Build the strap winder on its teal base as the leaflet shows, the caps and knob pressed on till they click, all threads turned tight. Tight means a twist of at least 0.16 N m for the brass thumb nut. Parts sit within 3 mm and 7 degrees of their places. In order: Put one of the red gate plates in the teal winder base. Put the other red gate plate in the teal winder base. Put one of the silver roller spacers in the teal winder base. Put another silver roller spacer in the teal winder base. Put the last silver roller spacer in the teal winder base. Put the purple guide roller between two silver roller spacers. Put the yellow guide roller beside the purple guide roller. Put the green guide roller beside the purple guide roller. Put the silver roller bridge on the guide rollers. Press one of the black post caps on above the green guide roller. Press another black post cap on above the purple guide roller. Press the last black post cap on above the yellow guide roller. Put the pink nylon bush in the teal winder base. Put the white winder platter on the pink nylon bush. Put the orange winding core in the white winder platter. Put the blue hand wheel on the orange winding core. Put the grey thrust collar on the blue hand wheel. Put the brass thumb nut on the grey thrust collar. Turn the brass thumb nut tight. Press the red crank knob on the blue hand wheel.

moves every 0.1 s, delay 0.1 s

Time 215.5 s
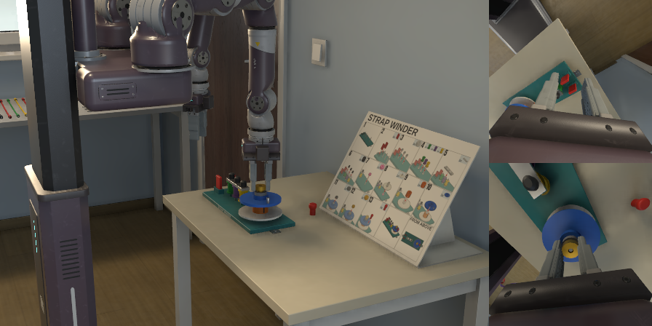C516 R514634657500600500600500504027e509508650 L469613714501600500534500594041e475487719

hold
hold
R499499499500500500500
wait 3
R499499499500500500512
hold
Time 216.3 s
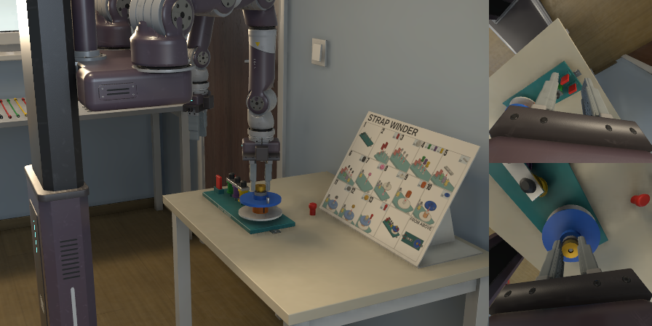C516 R514634657499600500600501503027e509507650 L469613714501600500534500594041e475487719

hold
R499500498
R499499498
R499494498500501500500
R499487498501501500505
